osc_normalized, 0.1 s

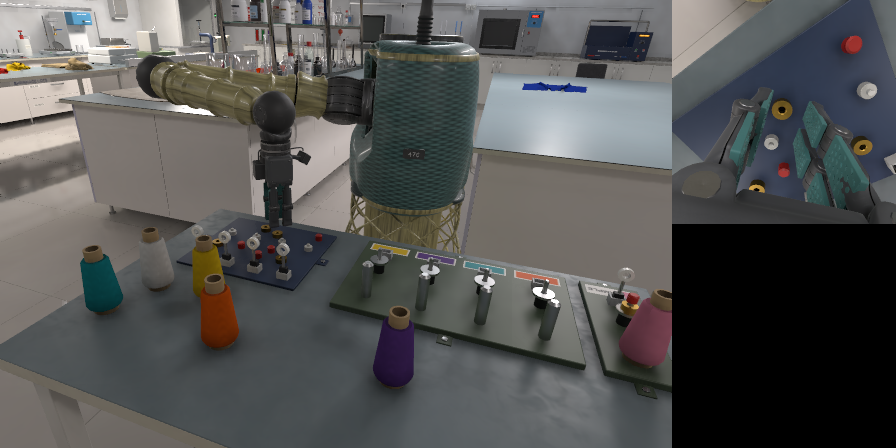R 519 -308 62, 0 0 -100, 87 49 0, 34. Camera 1363 -63 455, -90 -12 -43, -14 99 3

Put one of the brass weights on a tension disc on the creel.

[-0.002, -0.002, -0.003, 0.000, 0.001, -0.116, 0.40]
